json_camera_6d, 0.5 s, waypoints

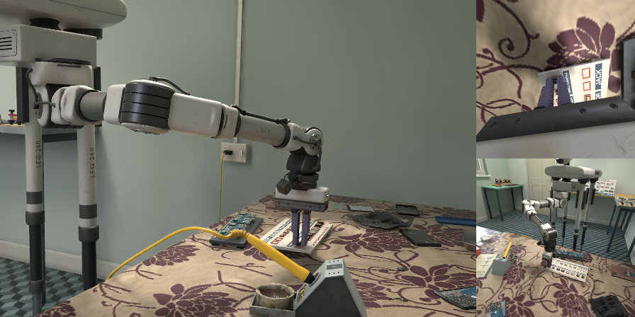R 140 183 1028, -3 99 12, -93 -7 37, 9. Base. Camera 332, 4 -99 -12
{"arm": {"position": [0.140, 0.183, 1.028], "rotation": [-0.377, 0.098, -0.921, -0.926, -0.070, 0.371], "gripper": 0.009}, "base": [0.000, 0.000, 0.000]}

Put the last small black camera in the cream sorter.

{"arm": {"position": [0.140, 0.186, 1.028], "rotation": [-0.377, 0.097, -0.921, -0.926, -0.062, 0.372], "gripper": 0.019}, "base": [0.000, 0.000, 0.000]}
